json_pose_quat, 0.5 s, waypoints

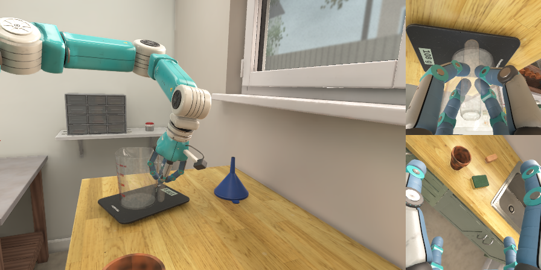R 379 -94 348, 32 72 -61, 88 -47 -11, 126, tips 0 -73 123, 72 0 123, 0 72 123, -72 0 123. L 297 464 119, -43 5 -90, 55 -78 -31, 11, tips 0 12 123, 15 0 123, 0 -13 123, -11 0 123. Camera 691 -4 343, -50 85 -18, 86 51 3
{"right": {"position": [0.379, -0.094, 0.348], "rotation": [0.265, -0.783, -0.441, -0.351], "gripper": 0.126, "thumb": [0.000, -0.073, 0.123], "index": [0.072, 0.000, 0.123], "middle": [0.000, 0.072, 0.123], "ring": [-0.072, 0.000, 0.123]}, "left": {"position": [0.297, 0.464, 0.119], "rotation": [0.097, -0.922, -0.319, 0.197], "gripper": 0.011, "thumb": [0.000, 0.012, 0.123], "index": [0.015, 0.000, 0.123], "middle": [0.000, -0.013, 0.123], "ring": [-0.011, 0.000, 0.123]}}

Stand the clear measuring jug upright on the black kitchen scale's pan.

{"left": {"position": [0.302, 0.463, 0.141], "rotation": [0.097, -0.922, -0.319, 0.198], "gripper": 0.040, "thumb": [0.000, 0.030, 0.123], "index": [0.032, 0.000, 0.123], "middle": [0.000, -0.032, 0.123], "ring": [-0.030, 0.000, 0.123]}}
